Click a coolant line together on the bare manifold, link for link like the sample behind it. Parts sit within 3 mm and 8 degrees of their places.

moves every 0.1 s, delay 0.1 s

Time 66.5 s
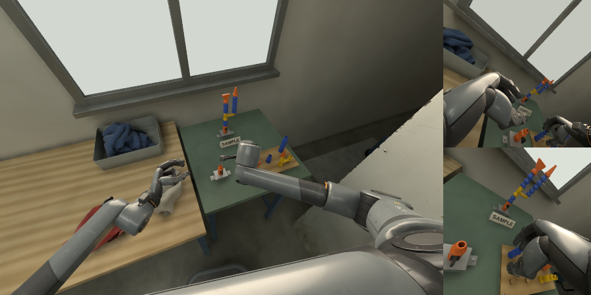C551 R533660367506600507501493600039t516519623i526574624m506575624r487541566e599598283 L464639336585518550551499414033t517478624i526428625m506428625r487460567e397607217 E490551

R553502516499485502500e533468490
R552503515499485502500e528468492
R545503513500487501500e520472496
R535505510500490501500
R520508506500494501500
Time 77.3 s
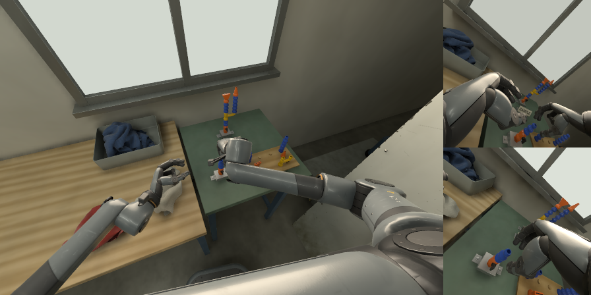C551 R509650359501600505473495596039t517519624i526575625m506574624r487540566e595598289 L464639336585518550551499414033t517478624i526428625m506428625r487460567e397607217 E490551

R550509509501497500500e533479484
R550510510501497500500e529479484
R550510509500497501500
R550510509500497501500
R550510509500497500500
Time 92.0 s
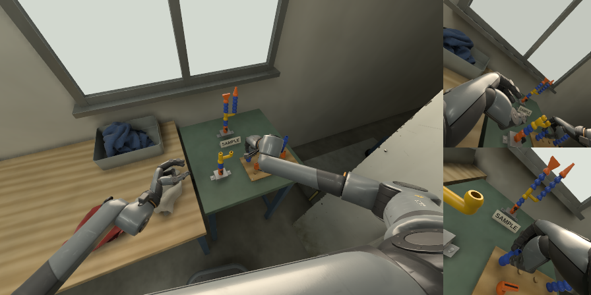C551 R534661377501600508475493597008t517534623i524558625m506560625r487540564e602592287 L464639336585518550551499414033t517478624i526428625m506428625r487460567e397607217 E490551

R497455498t501510497i500494499m500494498r500501499
R494455496499500500500t501511496i499493498m500493497r500501498
R488458494t501513496
R483461491t502514496i499493497m500492497r500500497
R477466488t502515495i499492497r500500497
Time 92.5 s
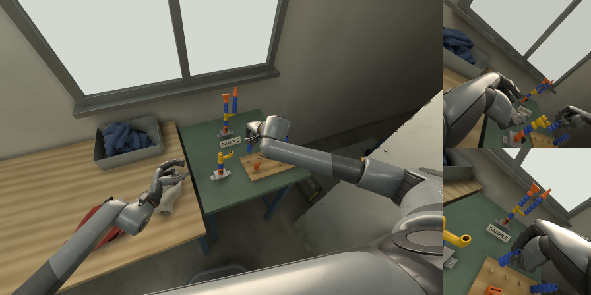C551 R529638374500600507475493597007t516534623i524556625m506559625r487541561e606583290 L464639336585518550551499414033t517478624i526428625m506428625r487460567e397607217 E490551

R472470485e494495511
R466476482t502513496i499494498r500501498
R462479480t501511497m500493497r500501498
R460481478t501509497i500495498m500494497r500501498
R460483478t501508498r500501498
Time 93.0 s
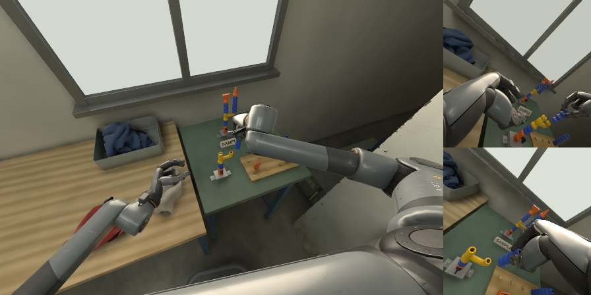C551 R511624364500600507475493597007t517534623i524556625m506559625r487542558e598585297 L464639336585518550551499414033t517478624i526428625m506428625r487460567e397607217 E490551

R466488482500499500500t501507498i500496499m500495498
R475493486t501508498e484503511
R486501492
R494507497
R498507499499500501500t501507498i500497499m500496498
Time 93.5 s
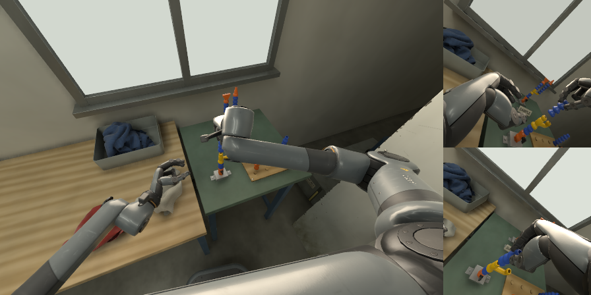C551 R499622358501600507474493596007t517534624i524556625m506559625r486543556e591588301 L464639336585518550551499414033t517478624i526428625m506428625r487460567e397607217 E490551

Rt501506498r500500501
Rt501505499i500498499m500497498r500499502
hold
Rt501508498i500497499m500496498r500499502
Rt501510497i500496499m500495498r500501500
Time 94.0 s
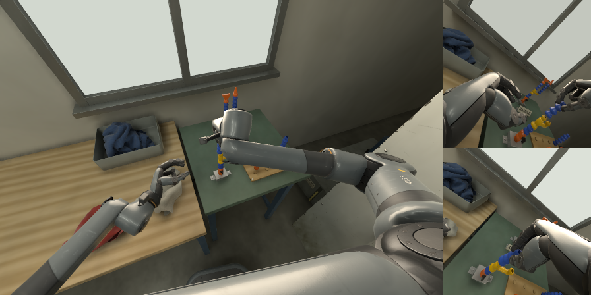C551 R499623358500600506474494596008t517533624i524557625m506559625r487542558e591588301 L464639336585518550551499414033t517478624i526428625m506428625r487460567e397607217 E490551

Rt501510497r500501499
Ri500495498r500501498
Rt501509498
hold
R500500500501500499500
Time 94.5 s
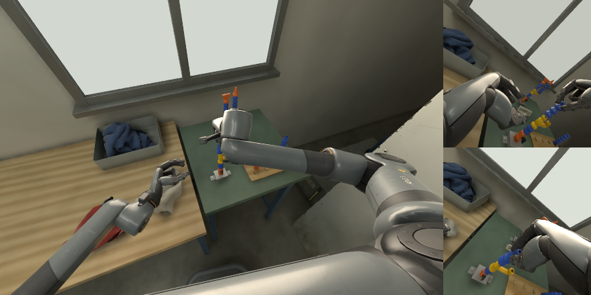C551 R499623358500600506474494596007t517534624i524557625m506559625r486543557e591588301 L464639336585518550551499414033t517478624i526428625m506428625r487460567e397607217 E490551

R500504499503500496500
R499508498505500494500t501508498i500496499
R498510498504500495500t501507498i500497499m500495498
R499510499t501506498m500496498
R501509500t501505498i500497499r500499501
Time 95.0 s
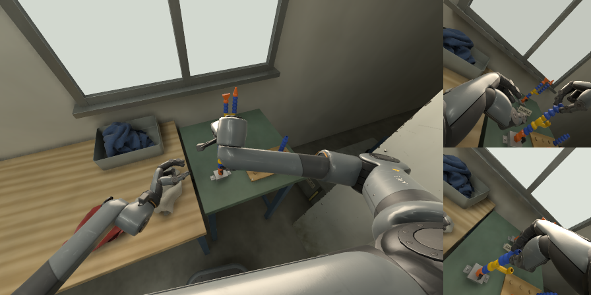C551 R499626357507599512474490596008t517534624i524557625m506559625r486543557e589589301 L464639336585518550551499414033t517478624i526428625m506428625r487460567e397607217 E490551

R501509499r500499502
R501509499499500500500t501507498
R501511499498500500500t501511497i500495499m500494498
R502514499t501516495i499492498m500492497r500500499
R503517500497501499500t502519493i499491497m500490496
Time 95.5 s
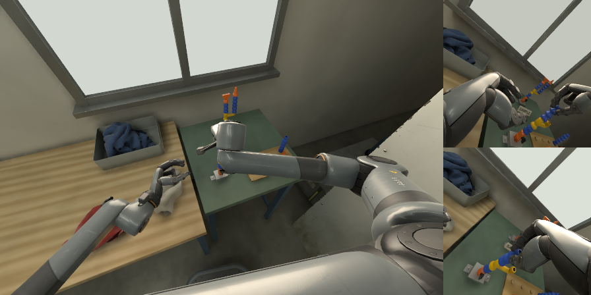C550 R499629358506599512474490596007t517534623i524557625m506559624r487542559e589591301 L464639336585518550551499414033t517478624i526428625m506428625r487460567e397607218 E490551

R503517500t502518494i499491496r500501498
Rt502517495m500491497
R503517500497500499500t502516495i499492497
Rt501511497i500494498m500494498
R503516500t501506498i500497499m500496499r500499501
R502511499498500499500r500499503
R502506500
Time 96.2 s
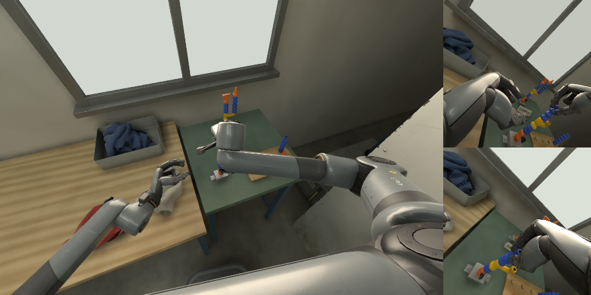C550 R499629358507599512474490596008t517534623i524557625m506559624r487542558e589591301 L464639336585518550551500414033t517478624i526428625m506428625r487460567e397607218 E490551

R501501500499500500500r500499504
R500497500500500501500
R500496500t501508499i500496499
R500497500501500500500t501509498m500495498
R500497499t501510497i500495498
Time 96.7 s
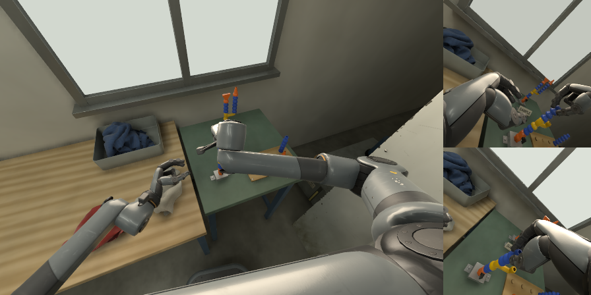C551 R499628357506599512474490596007t517534624i524557625m506559625r487541562e589590300 L464639336585518550551499414033t517478624i526428625m506428625r487460567e397607217 E490551

Rt501511497i499494498m500494498r500500499
Rm500493497
Rt501512496i499493498r500501497
Rt501511497i500494498m500494497
Rt501508498i500496499m500495498r500501497
Rt500505499i500497499m500497499
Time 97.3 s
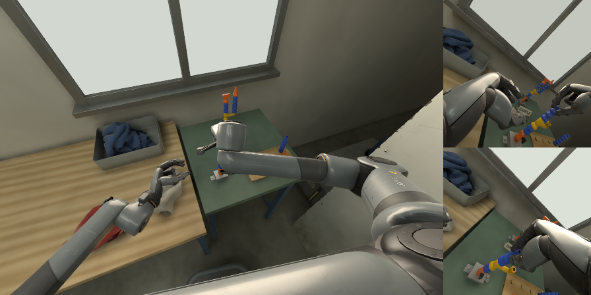C551 R499628357506599512474490596007t517534624i524556625m506559625r487542558e589591300 L464639336585518550551499414033t517478624i526428625m506428625r487460567e397607217 E490551

R500499500t500502500i500499500m500499500r500500501
R500500500t500500499i500501500m500501500
R500500499t500499500e500497502
Rt500498499i500502499m500502499
Rt500498500i500502500m500502500
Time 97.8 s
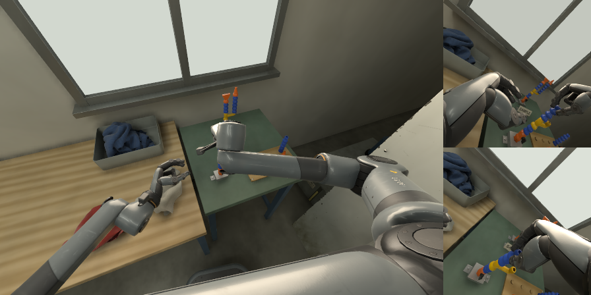C551 R499628357506599512474490596011t517532624i524558625m506561625r487542559e589590301 L464639336585518550551499414033t517478624i526428625m506428625r487460567e397607217 E490551

Rt500494500i501508500m500506500r500499501
Rt500490500i501513500m500511500r500499504
R500499500t500487500i501515499m500513499r500499505
R500493500t500491500i501510500r500499505
R501485500m500504500r500499504
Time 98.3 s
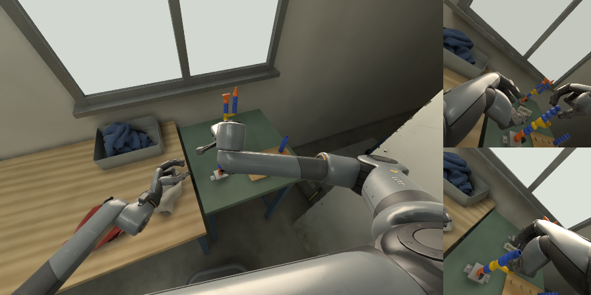C551 R499626357506599512474490596039t517519624i526574625m506575624r487540565e589590301 L464639336585518550551499414033t517478624i526428625m506428625r487460567e397607217 E490551

R505482501t500499500
R511485502499499500500
R520501504499497501500
R529519506499496501500
R533531507499495501500
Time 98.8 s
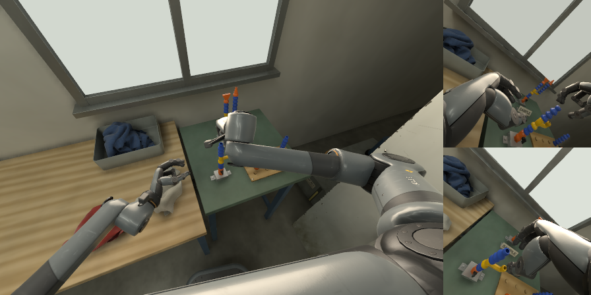C551 R509627359505599511469491595039t516519624i526575625m506575625r487540567e597586297 L464639336585518550551499414033t517478624i526428625m506428625r487460567e397607217 E490551

R535535508499495501500e527492478
R535536508498495501500
R535536507498495502500
R535537507499495502500
R536537508499495501500
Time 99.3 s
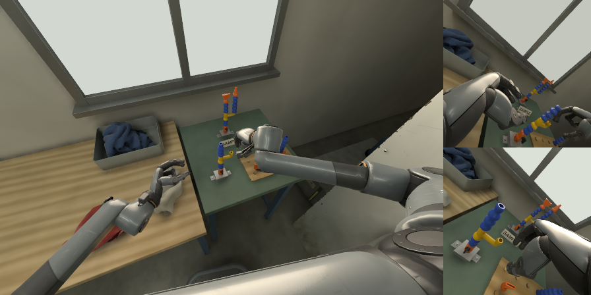C551 R526645363502600509461492592039t516519624i526575625m506575625r487540567e609583286 L464639336585518550551499414033t517478624i526428625m506428625r487460567e397607217 E490551

R536536508499495501500
R534536507499496501500
R528532506499496501500
R520526504499497501500
R511520502
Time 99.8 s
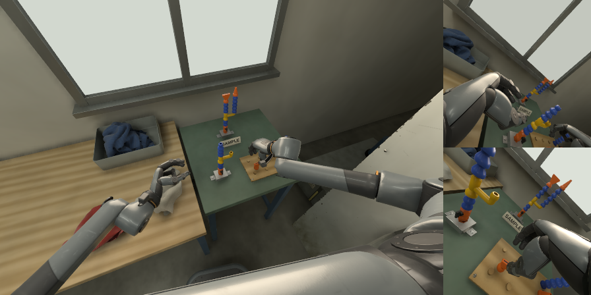C551 R542663367499600507454494589039t516519624i526575625m506575625r487540567e611583281 L464639336585518550551499414033t517478624i526428625m506428625r487460567e397607217 E490551

R505515501
R501508501
R500503500
hold
hold
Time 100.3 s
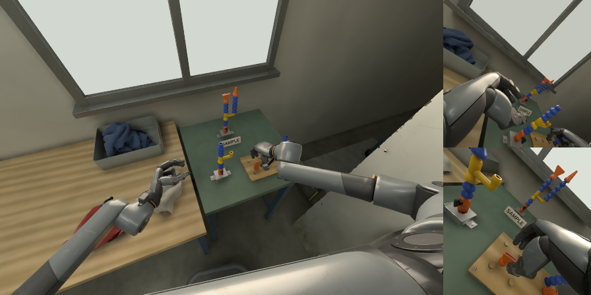C551 R543667367499600507454494589039t516519624i526575625m506575625r487540567e610585281 L464639336585518550551499414033t517478624i526428625m506428625r487460567e397607217 E490551

hold
R499506499t500505500i500495500m500495500
R499513499501500500500t501513498i499493499m500493498r500500499
R500517500t500502500i500497500m500498500r500501500
R500518500t501508499i500495499m500496499
R500518500t502520494i499489497m500490497r500500498
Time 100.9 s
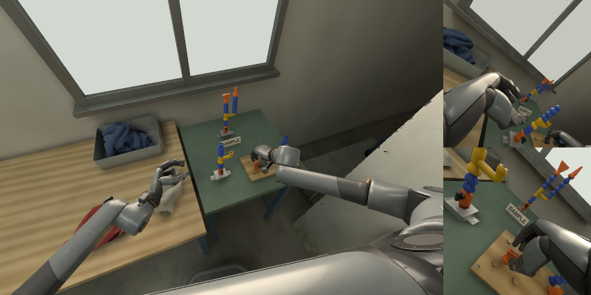C551 R543675367499600507454493589025t517527623i525568624m506569624r487541566e608590280 L464639336585518550551499414033t517478624i526428625m506428625r487460567e397607217 E490551

R500516500t500503500i500497500m500498500r500499500
R500509500t499493501i500504501m500503501
Rt499485503r500500502
Rt500491502
Rt500497501
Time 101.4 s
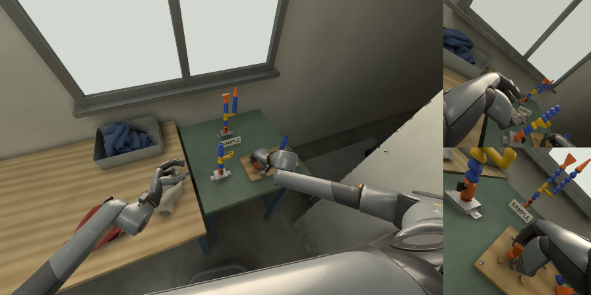C551 R543678367499600508454493589029t517524624i526570625m506570624r487540567e606593280 L464639336585518550551499414033t517478624i526428625m506428625r487460567e397607217 E490551

hold
hold
R498499501500497500500
R498499502500496501500
R499499502500497501500
hold
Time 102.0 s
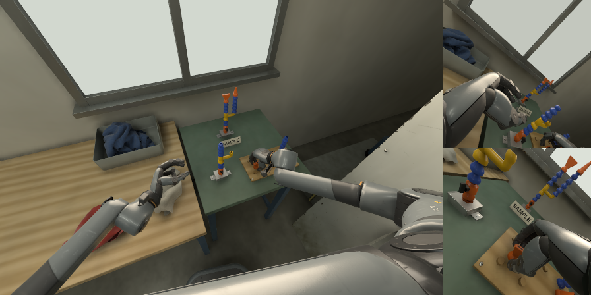C551 R543678367498600508451492587029t517524624i526570625m506570624r487540567e606592281 L464639336585518550551499414033t517478624i526428625m506428625r487460567e397607217 E490551

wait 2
Rt500507500i500495500m500495500
hold
Ri499495500
Rt500506500i499495500m500495500
Rt500505500i499495500m500495500
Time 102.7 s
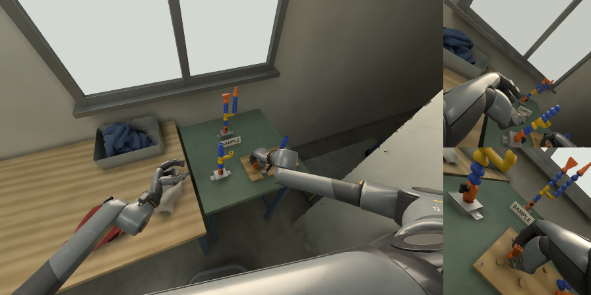C551 R543678367498600508450492586018t517530624i525565625m506565624r487540567e606591281 L464639336585518550551499414033t517478624i526428625m506428625r487460567e397607217 E490551

Rt500505500i499494500
Rt500504500i499494500m500495500
Rt500501500i500499500m500499500
Rt502517494i499493497m500493497r500500498
Rt504530486i499487494m500488493r500500497
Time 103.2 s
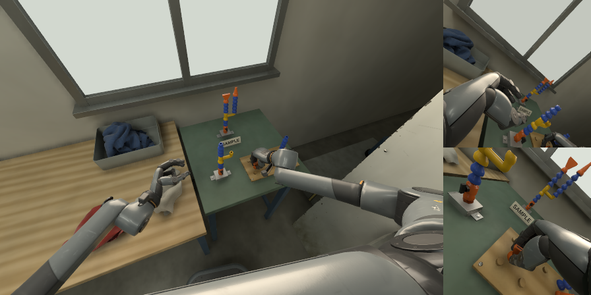C551 R543678368498600508450492586009t517534624i525559625m506560625r487540567e606591281 L464639336585518550551499414033t517478624i526428625m506428625r487460567e397607217 E490551

Rt504530486i499486494m500487493
Rt503527487i499486494m500486493r500500497
Rt503523490i499487495m500487494r500500497
Rt502518493i499490496m500489495r500500497
Ri499490497m500490496r500500497
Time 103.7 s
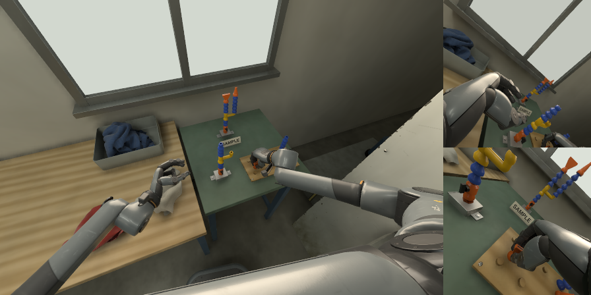C551 R543678368498600508450492586004t517538623i525558624m506560624r487540562e606591281 L464639336585518550551499414033t517478624i526428625m506428625r487460567e397607217 E490551

Rt503517494r500500497
hold
Rt502516494i499491497r500501497
R500496500t502516494m500492496e502494504
R500489500t502515495i499493497e505489504
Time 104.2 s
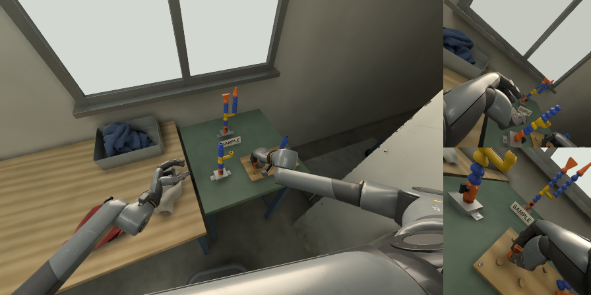C551 R543678367498600508450493587005t517537623i524558625m506559624r487541558e607590282 L464639336585518550551499414033t517478624i526428625m506428625r487460567e397607217 E490551

R499478500t502514495r500501499e508485503
R498466499
R495458499m500493497r500501499
R491457498t502516494i499492497m500492496
R486457497499501500500
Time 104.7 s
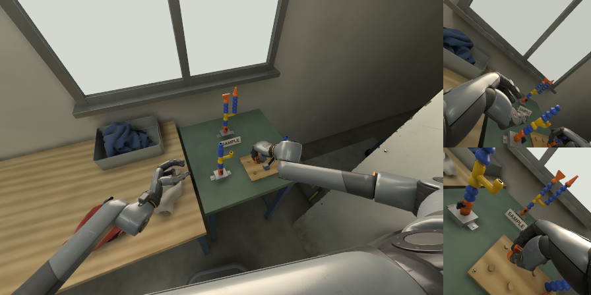C551 R540659367498600508450492586005t517537623i525558624m506559624r486542556e612579283 L464639336585518550551499414033t517478624i526428625m506428625r487460567e397607217 E490551

R482459496499502500500
R477461495500503499500t502517494i499491497m500491496
R473463494500504499500t502516494i499492497
R469464493500504500500t502519493i499491497
R466467492499504500500t503521492i499489496m500489495
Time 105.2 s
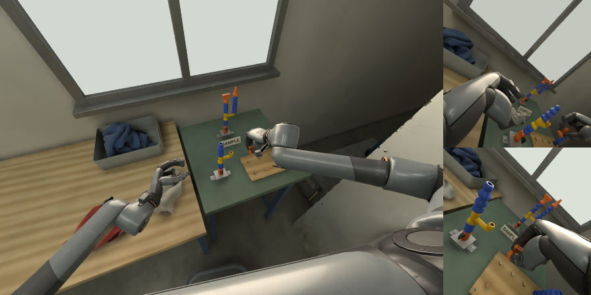C551 R529640364499600508455493589005t517537623i525558624m506559624r486542556e612575287 L464639336585518550551499414033t517478624i526428625m506428625r487460567e397607217 E490551

R464468492500504500500t503523490i499488495m500488494e486502519
R463467492500504500500t503522491i499488496
R463468492500504500500
R463468492500504500500i499489496
R467473492500503499500
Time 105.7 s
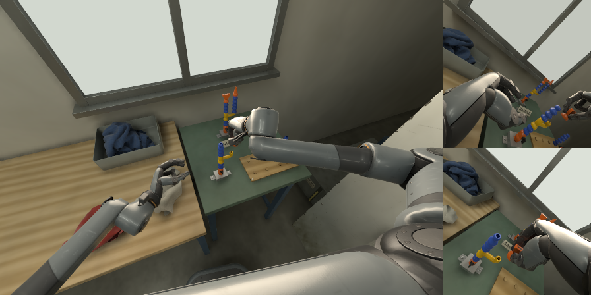C551 R507620359499600507463493593005t517537623i524558625m506559624r486542556e601577299 L464639336585518550551499414033t517478624i526428625m506428625r487460567e397607217 E490551

R475481494500502499500t503520492m500489495
R484492496500502500500t502517494i499491497m500491496
R492502498t502513495i499493497m500492496
R497506500
R500504500
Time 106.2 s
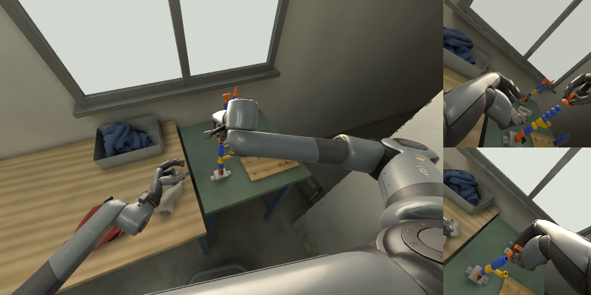C551 R499616357500600507466493594005t517537623i524558624m506559624r486542556e595579304 L464639336585518550551499414033t517478624i526428625m506428625r487460567e397607217 E490551

Rt502515495
Rt502518493i499491497m500491496
Rt503520493m500490496
hold
Rm500490495
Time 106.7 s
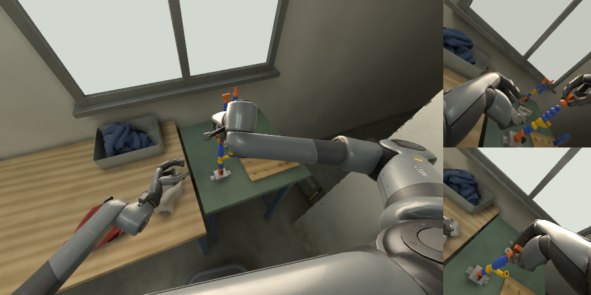C551 R499617358500600507465493594005t517537623i525558624m506559624r486542556e595579303 L464639336585518550551499414033t517478624i526428625m506428625r487460567e397607217 E490551

Rt502518493
Rt502517494m500491495
Rt502515494i499492497m500491496
Rt502515495m500492496
R499502500499500499500t502514495
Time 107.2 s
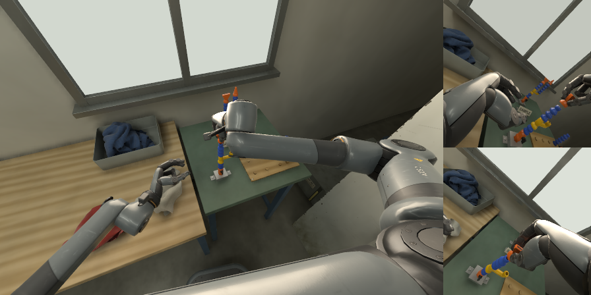C551 R499617358500600507465493594005t517537623i525558624m506559624r486542556e595579303 L464639336585518550551499414033t517478624i526428625m506428625r487460567e397607217 E490551

R498506499499501496500
R498509499499501496500
R499510500e497500502
R500509500
R500508499
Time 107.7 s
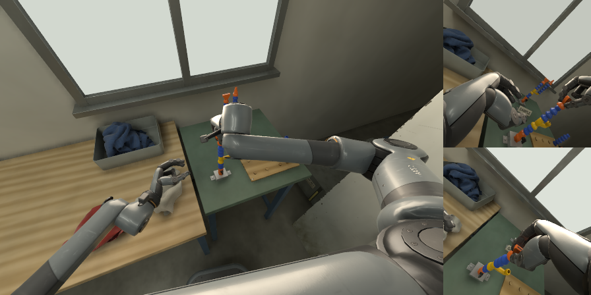C551 R499621357504600506466496594005t517537623i525558624m506559624r486542556e593580305 L464639336585518550551499414033t517478624i526428625m506428625r487460567e397607217 E490551

R501510499499500499500t502516494m500491496
R501512499498500499500t502519492i499491496m500490495
R502515500497500499500t503523491i499489496m500488495
R503518500t503526489i499487495m500487493
R503518500497500499500t504531485i499484494m500485493
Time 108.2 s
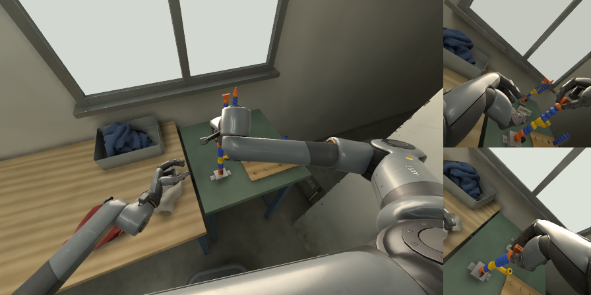C550 R499623358505600505466497594005t517537623i525558624m506559624r486542556e592581305 L464639336585518550551499414033t517478624i526428625m506428625r487460567e397607218 E490551

hold
hold
R502510500
R501505500499500500500t504529487i499485494m500486494
R501501500500500500500
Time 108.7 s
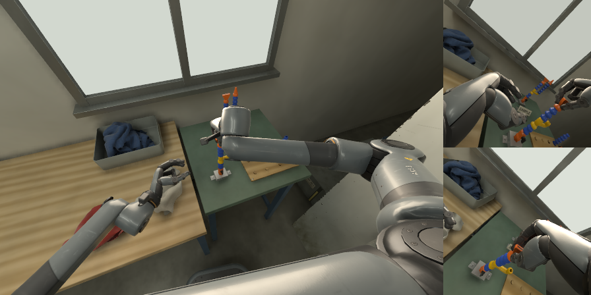C550 R499623358505600505466497594004t517538623i524558624m506559624r486542556e592581305 L464639336585518550551499414033t517478624i526428625m506428625r487460567e397607218 E490551

R500497500501500500500t504526488i499486494m500487494
R500497500t503525489i499487495
Rt502518493i499490497m500491496r500501500
Rt502517494i499491497
R500497500t502519493i499490496
Rt503520492i499489496m500490495
Rt503519493i499490497m500491496
Rt502518493i499491497
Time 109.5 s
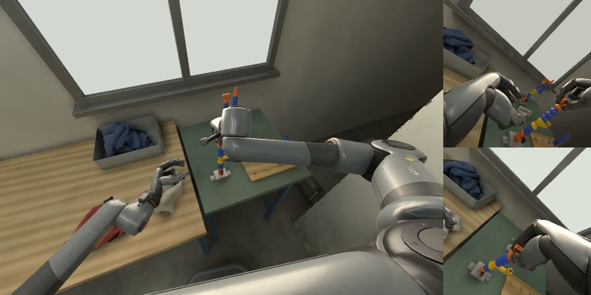C551 R499623357505600506466496594005t517537623i525558625m506559625r486543556e592581304 L464639336585518550551499414033t517478624i526428625m506428625r487460567e397607217 E490551

hold
Rt502513495i499493497m500494497
R500499499500502500500t501504499i500498499m500498499
R499500499t500499500i500501500m500501500
R499500499500501500500t500499500i500501500m500501500
Rt500499500i500502500m500502500
Rt500498500i500503500m500502500
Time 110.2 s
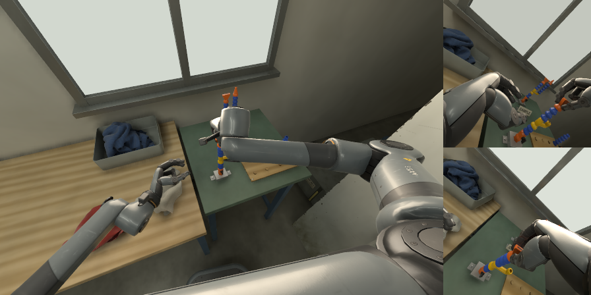C551 R498622357505600506468496595009t516535624i525560625m506561625r486543556e592581305 L464639336585518550551499414033t517478624i526428625m506428625r487460567e397607217 E490551

R500501500t500494500i501506500m500505500r500499502
Rt500488500i501510500m500510500r500498505
R500499500t500485500i501513500m500513500r500497506
R500492499m500509500r500498507
R502484500r500499505
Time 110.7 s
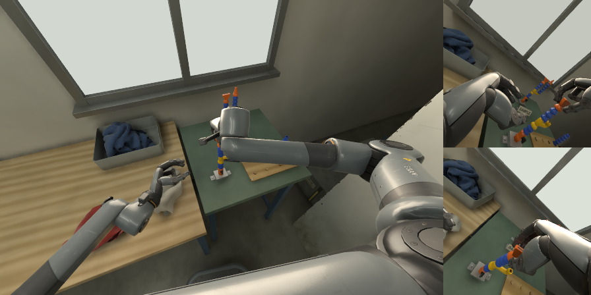C551 R498622357505600505467496594033t516523624i526572625m506573625r487541561e592581305 L464639336585518550551499414033t517478624i526428625m506428625r487460567e397607217 E490551

R507480502500499500500i500501500r500500504
R514480505e512485498 L501500500
R525492511e519486492 L508500504
R535506516e525490484 L516500509
R541516518500501501500e526492480 L526500515
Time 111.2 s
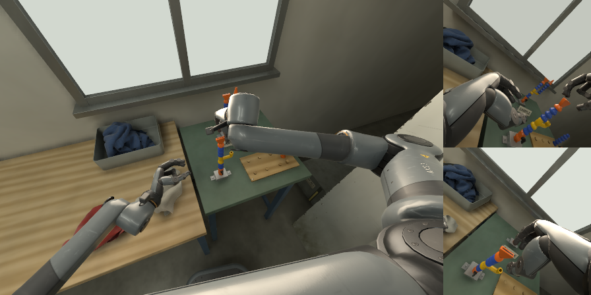C551 R507615361505600506467496594040t516519624i526575625m506575625r487540566e600575302 L467639337585518550551499414033t517478624i526428625m506428625r487460567e400609219 E490551

R544519519500502501500 L534500520
R544521519500502501500 L537499522
R543520519 L537500521
R543520519501501500500 L536500520500500500500e537517518
R544520518501502500500 L533499519e537515516
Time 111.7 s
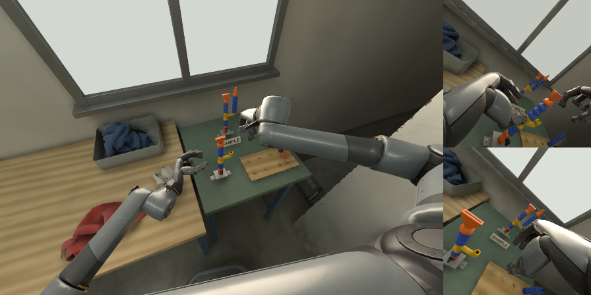C551 R530625371503600506469496595040t516519624i526575625m506575625r487540566e610571291 L485639348585518550551499414033t517478624i526428625m506428625r487460567e415619230 E490551

R544520519500502501500 L526500516e529510513
R543521519 L521500512e522507510
R543521519500501501500 L517500510e519505509
R543520518 L515500510e518504509
R543520518501502500500 L514500509e517503508
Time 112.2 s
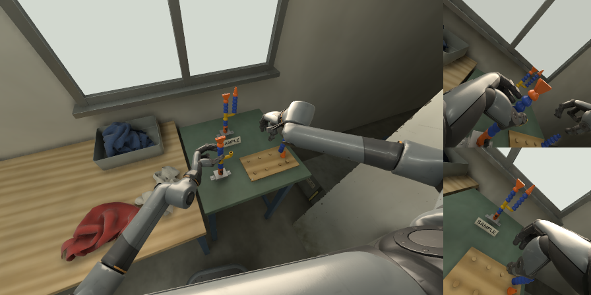C551 R556638382502600506471495596040t516519624i526575625m506575625r487540566e615568286 L499639356585518550551499414033t517478624i526428625m506428625r487460567e428623236 E490551

R543520519501502500500 L513500507e514502507
R541519518500502501500 L508499504e509501504
R538517517 Le503500502
R529513513
R519509508 L499500500
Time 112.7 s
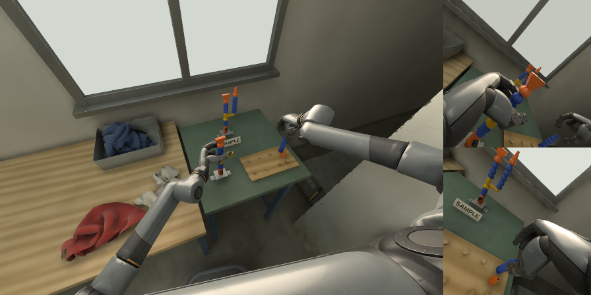C551 R576647391501600506474495596040t516519624i526575625m506575625r487540566e613569287 L502639358585518550551499414033t517478624i526428625m506428625r487460567e431624238 E490551

R509504504
hold
hold
hold
hold
R499506501501501500500t501503500i500498500m500498500 Lt500492500i499505500m500505500
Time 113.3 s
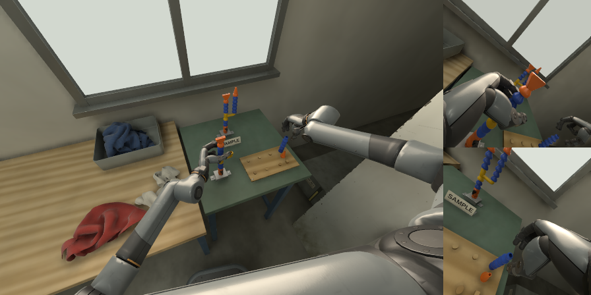C551 R580649393501600506474494596040t516519624i526575625m506575625r487540566e613569288 L502640359585518550551499414033t517478624i526428625m506428625r487460567e432624238 E490551

R498512502502501501500t501509499i500495499m500496499r500500499 L501500499501500500500t500486500i499511500m500511500
R499516502t501504499i500498499m500498499r500500501 Li499512500m500512500
R500517502t500499500i500500499 Lt500494499m500508500
R499519500i500502500m500501500r500500501 Lt500497500i499506500m500505500
R500519500i500501501 Lt501496498i500502499m500502499
